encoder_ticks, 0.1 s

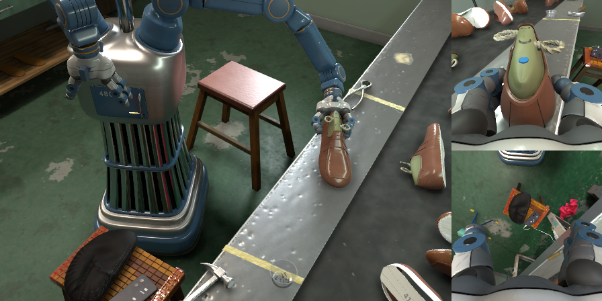R joints -31 45 3 83 -21 65 -46, 473 75 305, 0 0 -100, 0 100 0, 115, tips 0 -72 116, 15 70 117, -15 70 117. L joints 99 71 19 55 62 67 -50, 231 716 50, 95 0 -32, 0 -100 0, 59, tips 0 44 116, 15 -35 117, -16 -39 117. Torso joints 178. Camera 1300 483 909, -73 -8 -67, -11 99 0
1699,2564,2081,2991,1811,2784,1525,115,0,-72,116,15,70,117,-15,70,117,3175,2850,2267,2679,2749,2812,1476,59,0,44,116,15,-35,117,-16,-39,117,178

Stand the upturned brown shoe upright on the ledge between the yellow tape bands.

1699,2564,2081,2991,1811,2784,1525,115,0,-72,116,15,70,117,-15,70,117,3178,2918,2278,2599,2750,2862,1478,44,0,26,112,13,-20,113,-12,-24,113,178
